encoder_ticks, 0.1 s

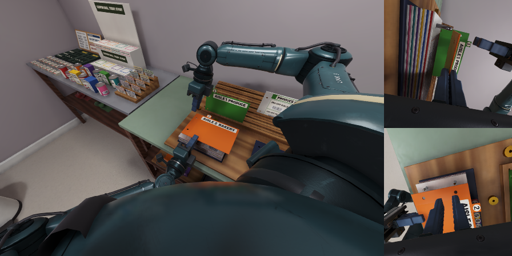R joints 89 69 -90 107 96 -81 14, 436 -310 154, 4 17 -99, 41 -90 -14, 16. L joints 49 5 -104 94 121 36 -160, 345 -240 85, 43 -90 0, 0 0 100, 2. Torso joints 389. Base. Head -35 49. Camera 93 -45 514, 54 -38 -75, -58 -81 0
3066,2838,1020,3267,3137,1121,2202,16,2611,2106,861,3115,3428,2455,223,2,389,0,0,2048,1645,2603

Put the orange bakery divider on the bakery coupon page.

3085,2934,1034,3303,3149,1103,2143,16,2623,2117,860,3101,3401,2442,266,0,390,0,0,2048,1645,2603
